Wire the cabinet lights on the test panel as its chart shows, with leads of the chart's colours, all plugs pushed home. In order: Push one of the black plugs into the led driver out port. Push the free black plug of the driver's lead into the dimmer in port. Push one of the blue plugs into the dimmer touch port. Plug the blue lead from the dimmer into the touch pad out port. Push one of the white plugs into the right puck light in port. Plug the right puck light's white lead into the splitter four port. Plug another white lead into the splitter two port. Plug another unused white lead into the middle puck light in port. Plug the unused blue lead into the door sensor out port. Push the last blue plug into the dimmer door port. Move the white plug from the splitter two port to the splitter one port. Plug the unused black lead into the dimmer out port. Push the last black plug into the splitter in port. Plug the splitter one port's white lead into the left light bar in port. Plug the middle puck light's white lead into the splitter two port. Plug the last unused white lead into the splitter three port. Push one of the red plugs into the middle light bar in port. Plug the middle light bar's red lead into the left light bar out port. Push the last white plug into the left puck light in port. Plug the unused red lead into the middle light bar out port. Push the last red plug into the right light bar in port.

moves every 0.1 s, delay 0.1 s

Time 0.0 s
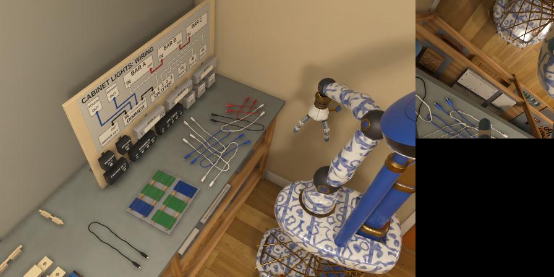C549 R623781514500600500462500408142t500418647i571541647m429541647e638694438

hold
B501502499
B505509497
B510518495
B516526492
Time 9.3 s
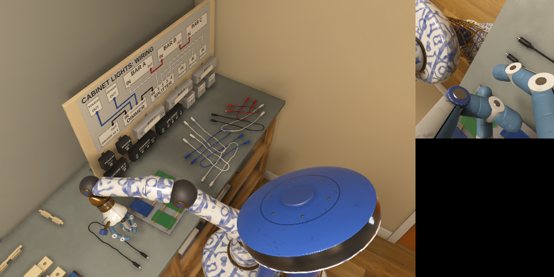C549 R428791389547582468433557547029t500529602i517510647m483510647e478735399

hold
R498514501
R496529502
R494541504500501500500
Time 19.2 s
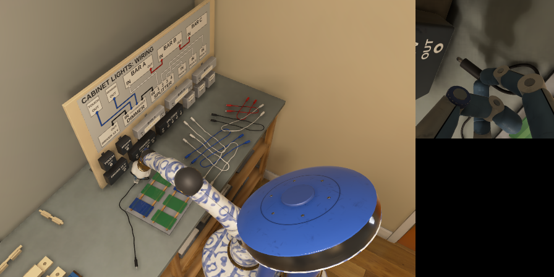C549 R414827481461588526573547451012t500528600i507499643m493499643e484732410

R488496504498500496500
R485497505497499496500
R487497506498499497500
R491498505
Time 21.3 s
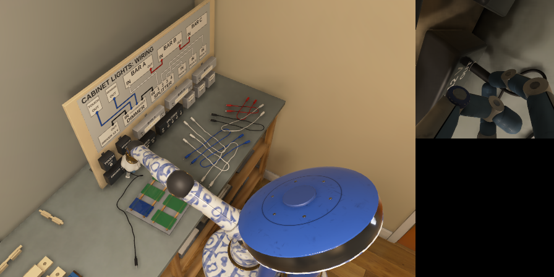C549 R403824487467592522577540449019t500528601i507510645m493510645e475744415

Ri499498497m501498497
Ri508504499m492504499
Rt500499498i508504499m492504499
Ri509502499m492503499
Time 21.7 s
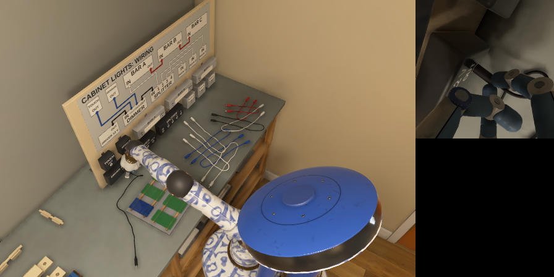C549 R402824488467592522576540450027t500528602i512513644m489513643e475744415

Ri510503499m492504500
Ri506501501m497501501
Ri501498502m499498502
Rt500500501i497496503m501495503
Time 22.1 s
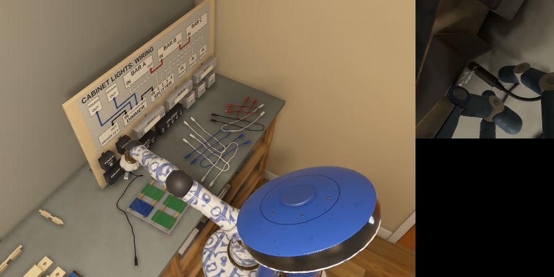C549 R402824488466591523576541450035t500528600i520515644m483515644e475745415

Rt500501501i496495502
Rt500501502m501496501
hold
hold
R509490493
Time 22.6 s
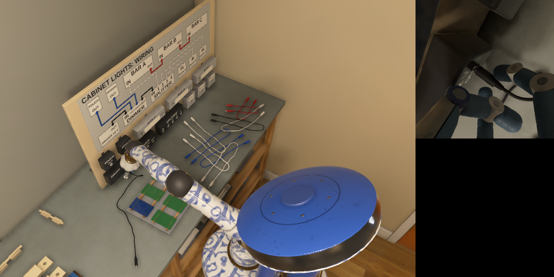C549 R402824488466591523576541450029t500529602i516510646m484510646e475744415

R518480484
R525472474
R527471466499498499500
R525473462499493496500
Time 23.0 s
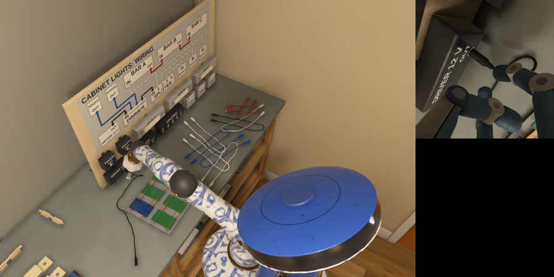C549 R409816480465591523576542450029t500529602i516510646m484510646e484731406

R521477461500487493500m500500501
R516482461499480491500
R513486460498474490500
R511489460498469489500
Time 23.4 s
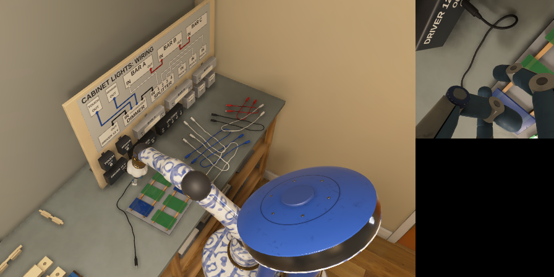C549 R417807463469594515589534468029t500529602i516510646m483510647e493723399

R509491459497465489500
R507493460495463490500
R506495463494462492500
R505497464493462494500
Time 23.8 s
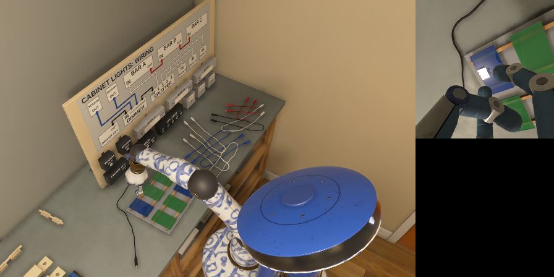C549 R421803446480598498597521515029t500529602i516510646m484510647e496721400

R504499464492462496500
R504501466491462498500
R503502466490462500500
R502503466489462502500
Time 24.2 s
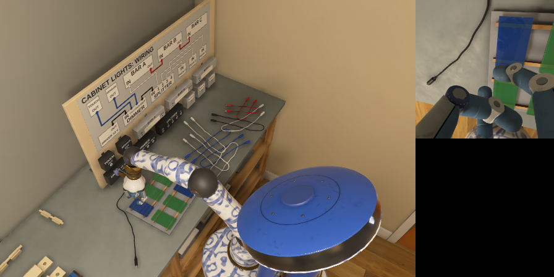C549 R423803431490597479576521562029t500529602i516510646m484510647e495722402

R501504466488462503500
R501506466487463505500
R501509466486464506500
R501511466485467508500e487510505
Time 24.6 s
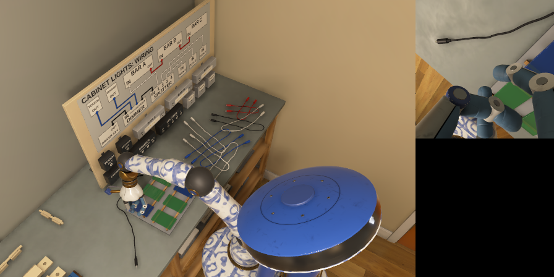C549 R423805417500593463538534586029t500529602i516510646m484510647e493724404

R500513467485470508500
R500515468487475508500
R499517471490481507500
R499522472493489504500
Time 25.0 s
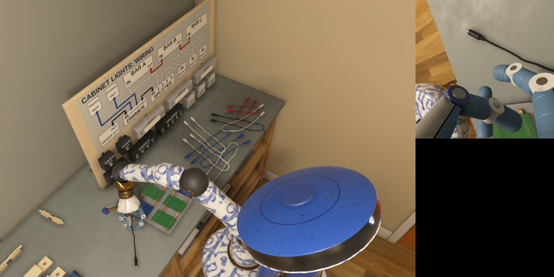C549 R424811401511584447491554584029t500529602i516510646m484510647e487729406

R499526475497495502500
R499528482499498501500
R499525489
R500516496
